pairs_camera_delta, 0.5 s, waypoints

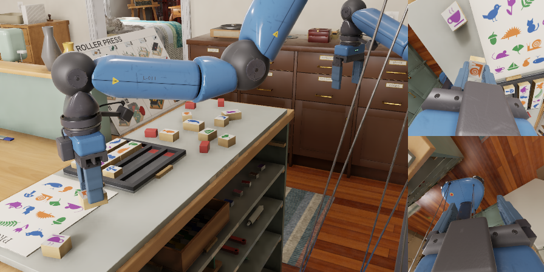R 464 -175 1348, 3 93 37, 81 -24 54, 94. L -211 103 776, 2 93 37, -53 -30 79, 33. Base. Camera 456, -3 -93 -37

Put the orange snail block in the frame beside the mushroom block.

R: position x=+0 y=+0 z=+0 | L: position x=+7 y=-24 z=+58 rotation rx=+1.2 ry=+44.0 rz=+17.6 grip=-9 | base forward=+0 left=+0 turn_left=+0.0
